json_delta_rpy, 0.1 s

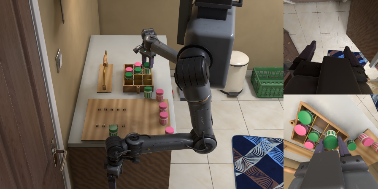R 350 -538 993, 0 0 -100, -85 53 0, 45. L 310 344 972, 0 0 -100, 0 -100 0, 94. Base. Camera -6 1328 2253, 16 -77 -62, -98 -21 1

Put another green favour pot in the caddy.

{"right": {"position": {"x": 0.4, "y": -0.2, "z": -10.4}, "grip": 0.44}}
